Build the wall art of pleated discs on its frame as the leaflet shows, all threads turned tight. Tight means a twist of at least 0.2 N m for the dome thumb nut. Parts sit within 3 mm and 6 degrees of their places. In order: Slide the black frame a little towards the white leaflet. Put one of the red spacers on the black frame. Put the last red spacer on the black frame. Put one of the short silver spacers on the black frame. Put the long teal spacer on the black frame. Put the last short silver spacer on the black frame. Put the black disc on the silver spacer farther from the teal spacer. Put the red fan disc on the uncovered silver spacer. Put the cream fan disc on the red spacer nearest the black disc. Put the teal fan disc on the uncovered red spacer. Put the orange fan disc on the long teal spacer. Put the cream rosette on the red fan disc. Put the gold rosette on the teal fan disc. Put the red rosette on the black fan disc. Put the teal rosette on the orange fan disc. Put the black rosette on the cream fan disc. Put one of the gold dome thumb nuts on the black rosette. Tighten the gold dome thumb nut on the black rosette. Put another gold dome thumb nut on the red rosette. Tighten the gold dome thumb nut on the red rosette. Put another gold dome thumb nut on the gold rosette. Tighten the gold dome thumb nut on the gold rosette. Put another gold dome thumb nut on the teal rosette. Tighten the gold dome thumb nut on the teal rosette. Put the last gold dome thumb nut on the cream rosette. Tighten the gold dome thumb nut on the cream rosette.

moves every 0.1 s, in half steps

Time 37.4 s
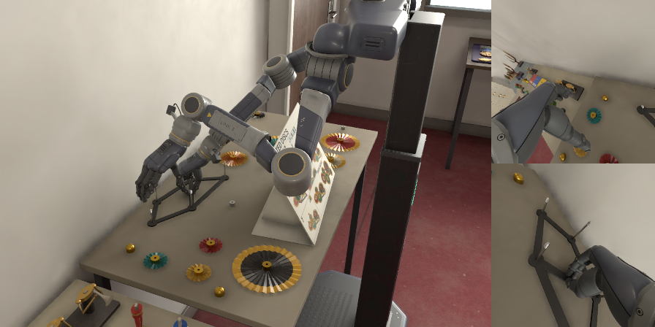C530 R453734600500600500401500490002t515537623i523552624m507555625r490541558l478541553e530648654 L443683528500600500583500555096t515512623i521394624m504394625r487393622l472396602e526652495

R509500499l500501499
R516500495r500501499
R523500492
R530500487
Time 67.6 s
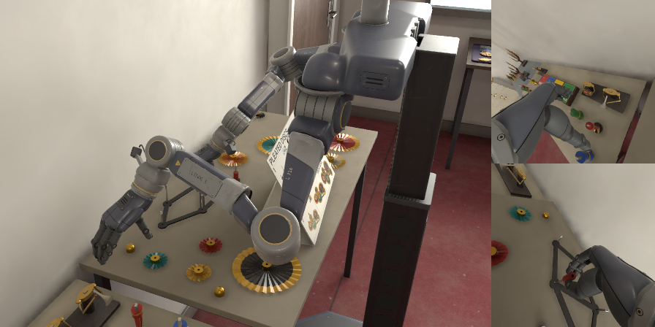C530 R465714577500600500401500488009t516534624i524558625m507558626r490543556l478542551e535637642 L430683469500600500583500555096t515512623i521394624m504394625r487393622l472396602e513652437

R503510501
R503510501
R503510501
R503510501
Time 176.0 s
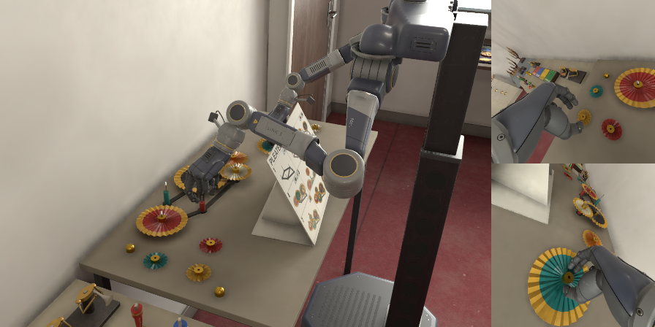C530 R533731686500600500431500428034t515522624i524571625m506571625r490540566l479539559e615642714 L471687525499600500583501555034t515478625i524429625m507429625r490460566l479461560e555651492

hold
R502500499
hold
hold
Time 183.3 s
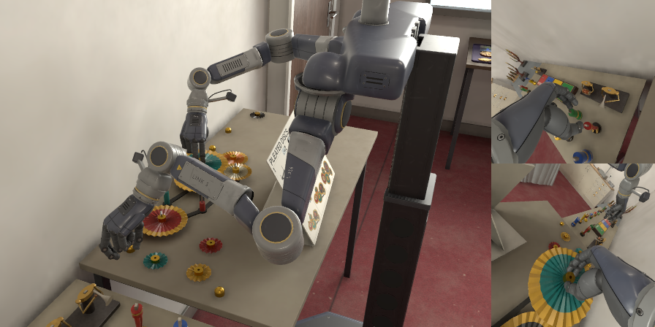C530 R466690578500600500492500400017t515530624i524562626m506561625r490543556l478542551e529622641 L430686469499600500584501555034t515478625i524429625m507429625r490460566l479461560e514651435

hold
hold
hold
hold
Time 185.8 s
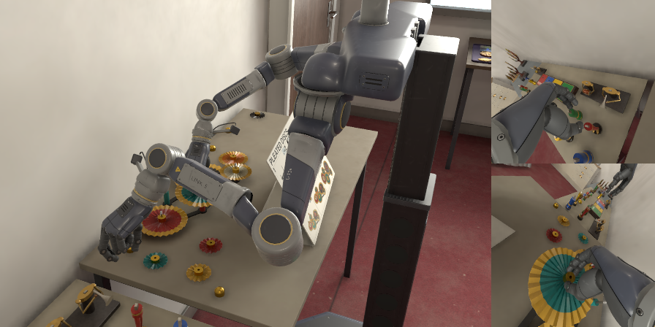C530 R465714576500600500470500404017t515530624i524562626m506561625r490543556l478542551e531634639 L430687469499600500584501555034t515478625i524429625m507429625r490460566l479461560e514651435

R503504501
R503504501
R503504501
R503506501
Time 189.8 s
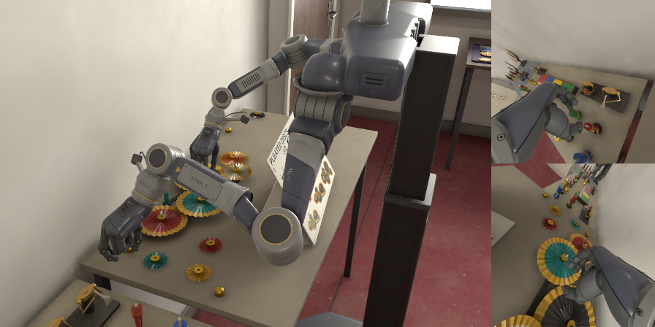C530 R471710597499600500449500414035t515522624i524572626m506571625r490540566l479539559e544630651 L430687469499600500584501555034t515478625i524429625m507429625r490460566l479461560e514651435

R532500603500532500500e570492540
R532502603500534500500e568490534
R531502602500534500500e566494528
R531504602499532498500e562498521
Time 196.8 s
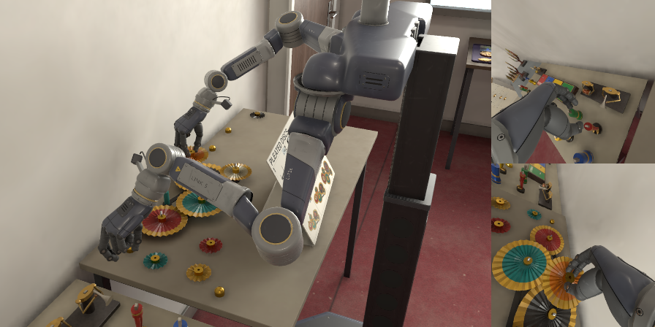C530 R454696599500600500418500442016t515529625i525560626m506560625r490543556l478542551e538611650 L430687469499600500584501555034t515478625i524429625m507429625r490460566l479461560e514651435

R436526432500504500500e426526436
R434530443498506501500e435536435
R436532458499506503500
R448532472499506503500
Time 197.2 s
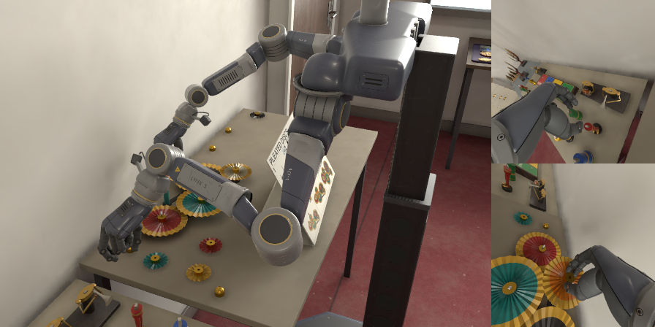C530 R439703587500600500416500445016t515529625i525560626m506560625r490543556l478542551e524618636 L430687469499600500584501555034t515478625i524429625m507429625r490460566l479461560e514651435

R464530485
R482520495500502500500
R496508501
hold
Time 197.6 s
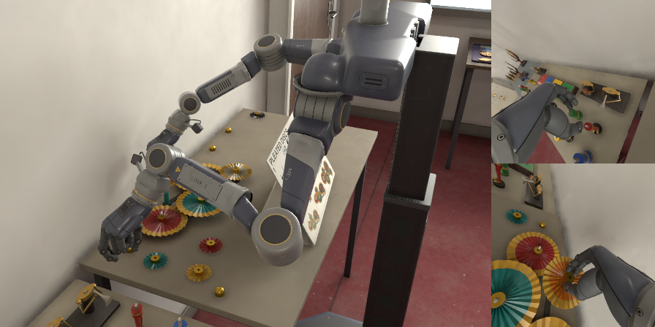C530 R435707586500600500415500447016t515529625i525560626m506560625r490543556l478542551e521624630 L430687469499600500584501555034t515478625i524429625m507429625r490460566l479461560e514651435

hold
hold
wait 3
R504496502
hold
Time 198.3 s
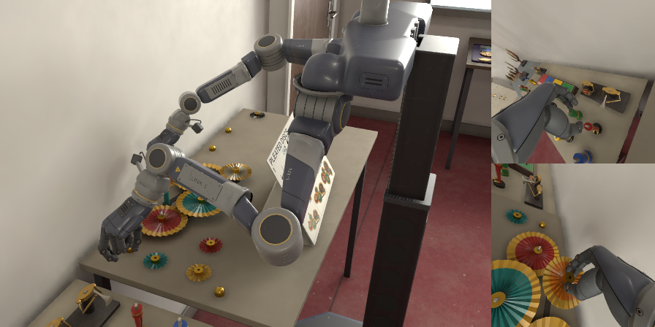C530 R435707586500600500415500447016t515529625i525560626m506560625r490543556l478542551e521624630 L430687469499600500584501555034t515478625i524429625m507429625r490460566l479461560e514651435

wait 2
R504500499
R506506501
R506510501501500502500
R503508501t503516495i497489496
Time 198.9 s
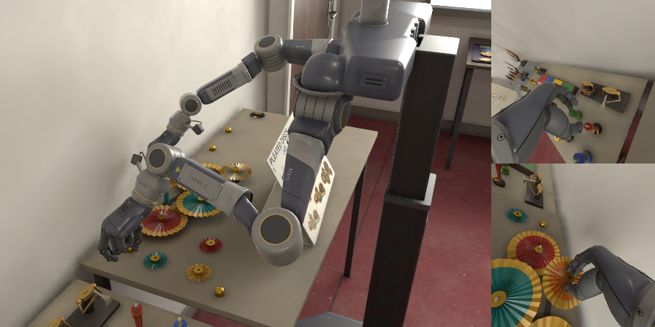C530 R435708586500600500415500447016t515529625i525560626m506560625r490543556l478542551e521624630 L430687469499600500584501555034t515478625i524429625m507429625r490460566l479461560e514651435

R503508501
R503508501
R504508499
R503506501
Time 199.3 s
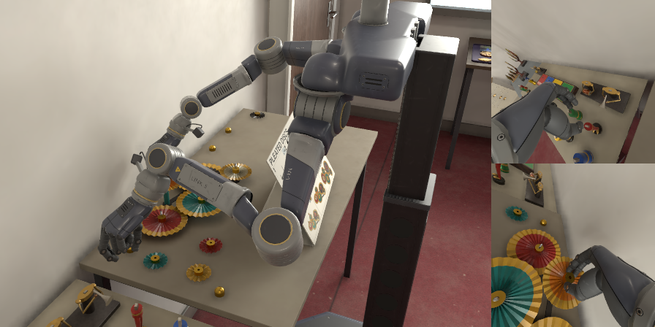C530 R435710586500600500415500447016t515528624i524560626m506559625r490543556l478542551e521626630 L430687469499600500584501555034t515478625i524429625m507429625r490460566l479461560e514651435

R503506501
R503506501
R503508501
R504508502
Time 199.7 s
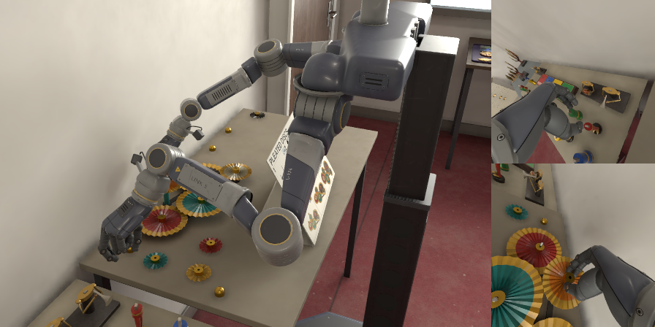C530 R435712586500600500415500447016t515528624i524560626m506559625r490543556l478542551e521628629 L430687469499600500584501555034t515478625i524429625m507429625r490460566l479461560e514651435

R504508502
R503508501
R503508501
R503508501
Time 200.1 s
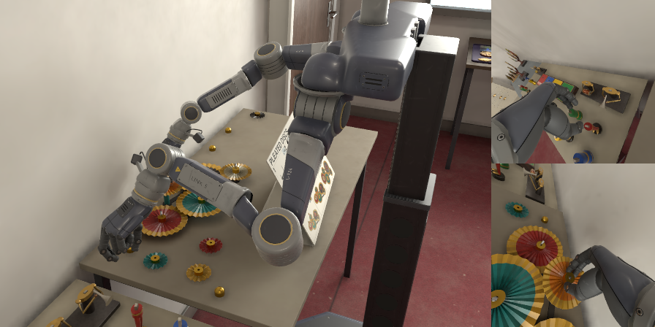C530 R435715586500600500415500447016t515528624i524560626m506559625r490543556l478542551e521630628 L430687469499600500584501555034t515478625i524429625m507429625r490460566l479461560e514651435

R503508501
R503510501t501516496m500495498e497506492
R504510499
R504508499
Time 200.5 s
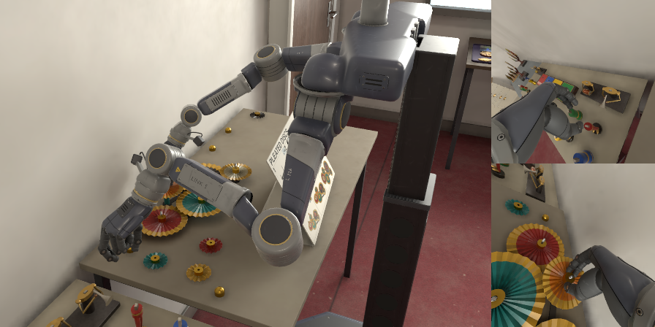C530 R435717586500600500415500447016t515528625i524560626m506559625r490543556l478542551e521631627 L430687469499600500584500555034t515478625i524429625m507429625r490460566l479461560e514651435

R504508499
R503508501
R503506501
R503504501
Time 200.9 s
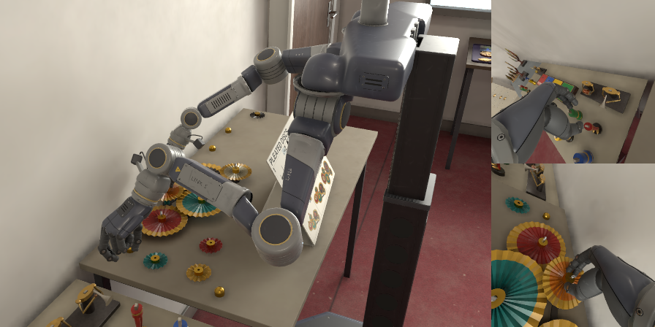C530 R435720586500600500415500447016t515528625i524560626m506559625r490543556l478542551e521633626 L430687469499600500584501555034t515478625i524429625m507429625r490460566l479461560e514651435

hold
hold
R504500502t502512497i499493498m500496498
Rt501504499i500498499m500499499
Rt500499500i500501500m500501500
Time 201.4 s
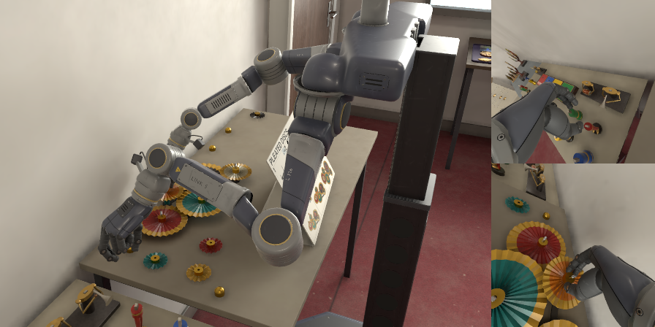C530 R435720586500600500415500447017t515528625i524560626m507560625r490543556l478542551e521634626 L430687469499600500584501555034t515478625i524429625m507429625r490460566l479461560e514651435

Rt500498500i499502500m500502500
Rt500497500i499503500m500503500
Rt500496500i500504500m500504500
Rt500493500i500510500m500510500r500499504l500498504
Rt500496500r500499503l500499503
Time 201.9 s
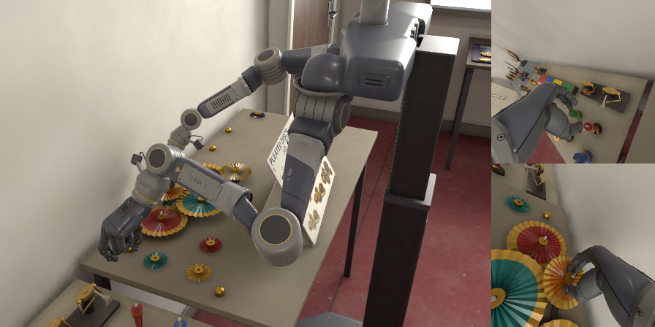C530 R435720586500600500415500447028t514523625i524566626m507566625r490542556l478541551e521634626 L430687469499600500584501555034t515478625i524429625m507429625r490460566l479461560e514651435

Ri500506499r500498506l501498506
Rt501500500i500503499r500499504l500499503
Rt501501500i500501500l500500503
Ri500499500r500500502l500500502
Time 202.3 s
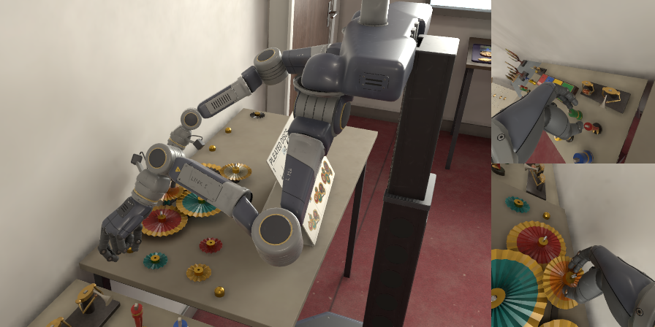C530 R435720586500600500415500447036t515521625i524573626m507572625r490541562l478540557e521634626 L430687469499600500584501555034t515478625i524429625m507429625r490460566l479461560e514651435

R503494501t500501500i500499500r500500502
R503484501r500500502l501500502
R503472501r500500502
R504456499
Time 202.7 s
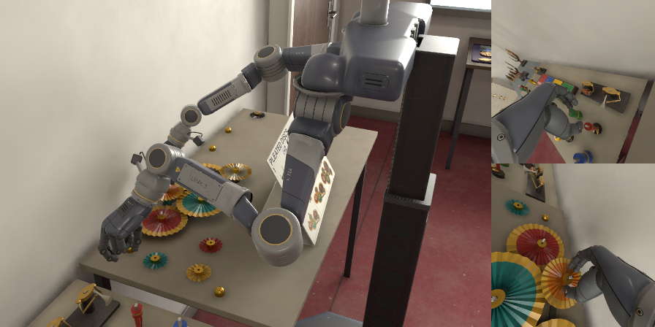C530 R435716586500600500415500447035t515522625i524572625m507572625r490541565l479540559e521631627 L430687469499600500584501555034t515478625i524429625m507429625r490460566l479461560e514651435

R503444501r500500501l500499501e497458514
R504450502e498462511
R503464501e499476506
R503482501
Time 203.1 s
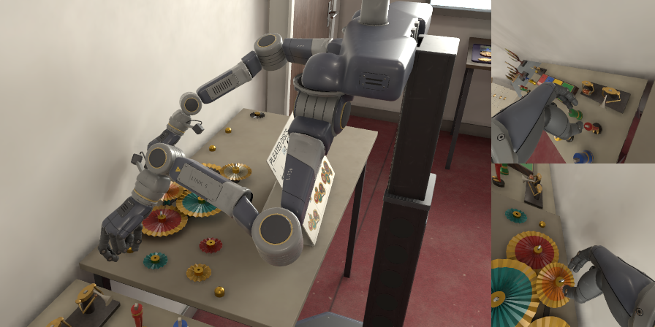C530 R435707586499600500415500447035t515522625i524572625m507572625r490541566l478539560e521623630 L430687469499600500584501555034t515478625i524429625m507429625r490460566l479461560e514651435

R503494501
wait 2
Rt500499500i500502501m500499500
Rt500492501i499510502m499490494
Rt500480501i496522501m498476477
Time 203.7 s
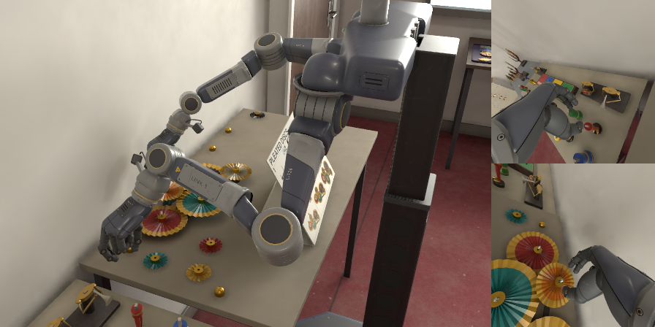C530 R435707586500600500415500447040t515517625i523578627m506565621r490541566l478539560e521623630 L430687469499600500584501555034t515478625i524429625m507429625r490460566l479461560e514651435

Rt500472499i496527498m499476462
Rt500475497i494523496m502485463
Ri494513497m501495477
Rm500498490
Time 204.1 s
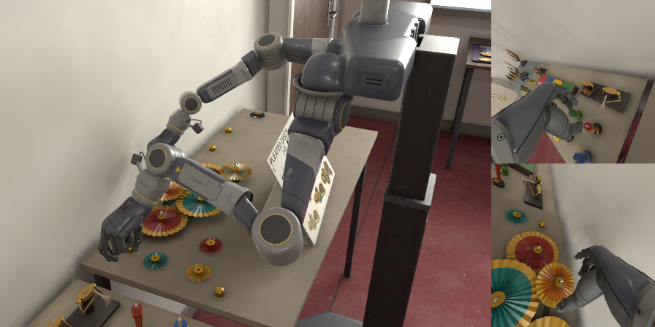C530 R435707586500600500415500447071t515489623i516606624m506544580r490541566l478539560e521623630 L430687469499600500584501555034t515478625i524429625m507429625r490460566l479461560e514651435

Rm500499494
Rt500499500m500500495
hold
hold
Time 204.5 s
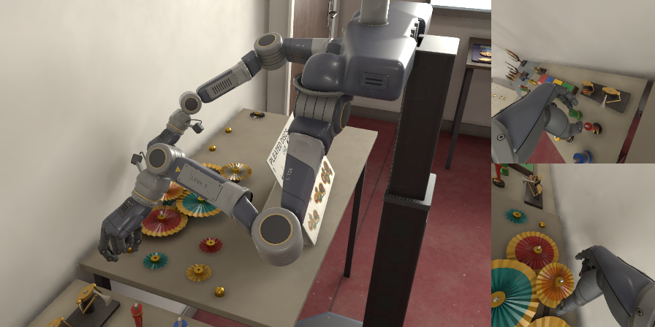C530 R435707586500600500415500447072t515488623i515606624m506544574r490541566l478539560e521623630 L430687469499600500584501555034t515478625i524429625m507429625r490460566l479461560e514651435

R519494511t500514502i500492502
R535490525499502498500t500512502i500488502
R553488540t500512500i500488501
R568490551t500508496i500488494e546476558
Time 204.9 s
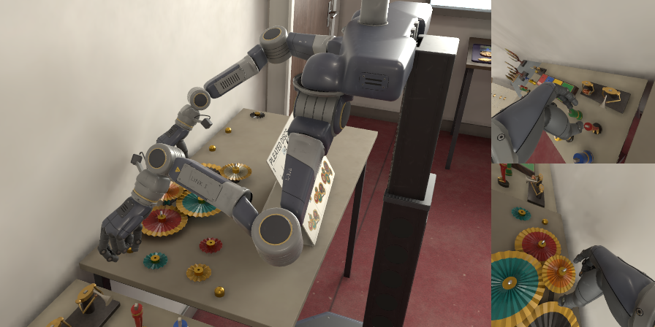C530 R443705592500600500415500447051t515502625i515593625m506544574r490541566l478539560e526620637 L430687469499600500584500555034t515478625i524429625m507429625r490460566l479461560e514651435

R581492561498502501500t500509490i500489489e556470563
R586494565t501512483i501488483e569474565
R587494570500502500500t501509486i502490488e576478560
R586494572502504499500t501511491i502490493e576484553
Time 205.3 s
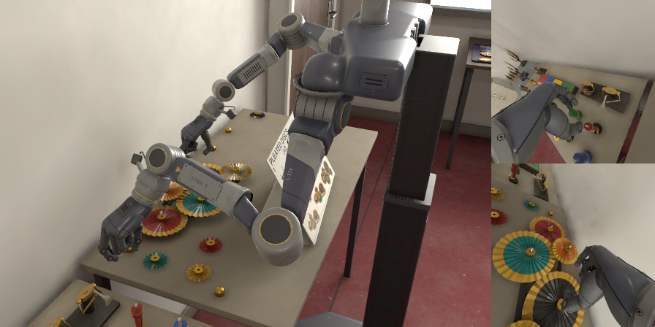C530 R462704607499600500414499449030t516515608i516576608m506544574r490541566l478539560e540613651 L430687469499600500584501555034t515478625i524429625m507429625r490460566l479461560e514651435

R585496573499504498500t499502499i499500501l500500499e585492549
R581498576499506498500t500506498i500497498m500500498r500500498l501501498e589500544
R578498578500506500500t500504499i500497499m501500500r500500501l501500500e594508536
R576498582500506500500i501496499m500500501e599512530
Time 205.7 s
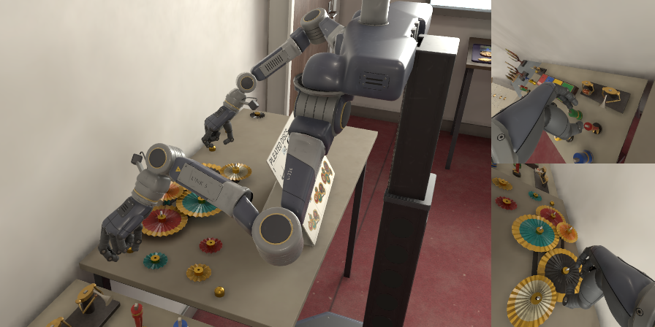C530 R479703624499600500412499453021t516522606i517572607m506544573r490540565l479539559e561611661 L430687469499600500584501555034t515478625i524429625m507429625r490460566l479461560e514651435

R571498585499510498500t500499500i500499500m500500501r500500501l500500501
R566500588501512497500t500502499i500497499m500500499r500500498l500501499
R559504593502514499500t500499500i500499500m499500500r500499500l500501500e583520505
R551506598500518500500t500502500i500496500m500500499r500500499l500500499e569522500
